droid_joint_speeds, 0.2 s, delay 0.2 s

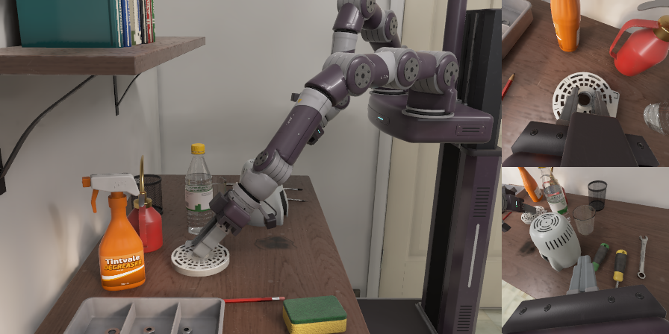R joints -50 45 10 114 28 -41 168, 442 157 904, 69 34 -63, 49 -87 7, 0. L joints 37 84 -4 58 -99 -18 79, 631 535 800, 66 11 -74, 17 -98 0, 28. Torso joints 709. Camera 529 1469 1246, 0 -96 -28, -100 0 1

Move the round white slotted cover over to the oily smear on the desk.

[0.00, 0.00, 0.00, 0.00, 0.00, 0.00, 0.00, 1.00, 0.09, -0.83, 0.80, 0.52, 1.36, -0.12, -1.50, 0.80, 0.000]
